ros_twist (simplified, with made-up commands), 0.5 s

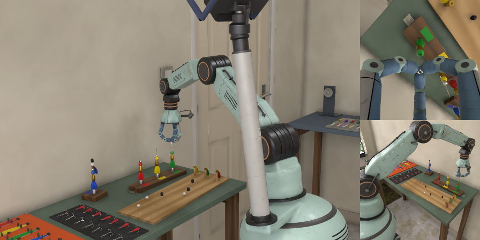R 580 -202 155, -1 1 -100, -36 93 1, 7, tips 0 -12 132, 10 5 132, -10 6 132. Base. Camera -676 1250 679, 62 -75 -22, -77 -63 -2

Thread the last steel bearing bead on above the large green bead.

twist: {linear: {x: 0.000, y: 0.001, z: -0.062}, angular: {x: 0.00, y: 0.00, z: 0.00}}
gripper: {position: 0.000}
thumb: {thumb_x: 0.000, thumb_y: 0.000, thumb_z: 0.000}
index: {index_x: 0.000, index_y: 0.000, index_z: 0.000}
middle: {middle_x: 0.000, middle_y: 0.000, middle_z: 0.000}
cmd_vel: {linear: {x: 0.000, y: 0.000}, angular: {z: 0.000}}
